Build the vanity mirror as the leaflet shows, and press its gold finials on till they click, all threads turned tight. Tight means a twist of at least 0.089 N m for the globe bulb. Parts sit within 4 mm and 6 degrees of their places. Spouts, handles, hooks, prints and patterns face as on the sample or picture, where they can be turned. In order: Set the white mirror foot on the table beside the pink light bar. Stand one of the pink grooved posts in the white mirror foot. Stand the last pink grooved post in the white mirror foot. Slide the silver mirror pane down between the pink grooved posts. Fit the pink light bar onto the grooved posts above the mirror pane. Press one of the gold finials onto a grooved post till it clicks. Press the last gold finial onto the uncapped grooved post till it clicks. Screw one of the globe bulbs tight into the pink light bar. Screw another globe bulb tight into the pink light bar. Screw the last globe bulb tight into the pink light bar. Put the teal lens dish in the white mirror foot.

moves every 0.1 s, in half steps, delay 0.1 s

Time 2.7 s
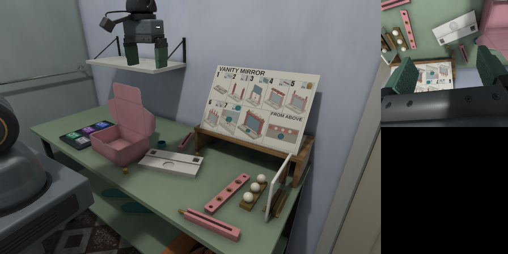C525 R466525410501600500413501549094e406462350

B509501561
B508500550
B506500536
R501500498 B503500520
B505500504
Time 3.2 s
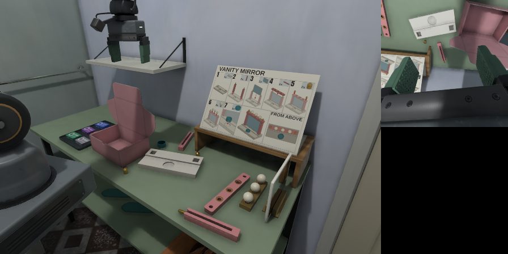C525 R451525426501600500405501531094e404462356

R503500497 B516500492
B532500485
B545499480
B551499477
B549499479
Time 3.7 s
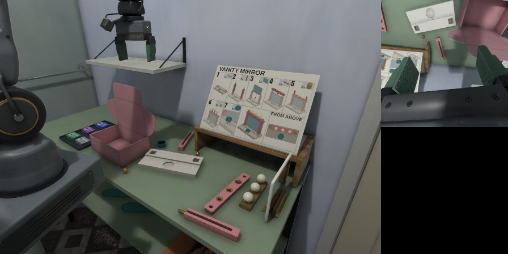C525 R458525435501600501406501534094e408462366

B539499484
B523500490
hold
hold
hold
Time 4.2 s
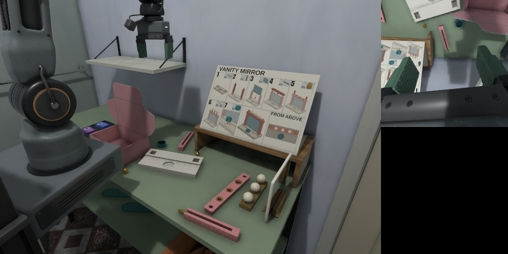C525 R469525447501600500408501539094e415462381

hold
hold
hold
R503514499500492500473
R506534499500482500500
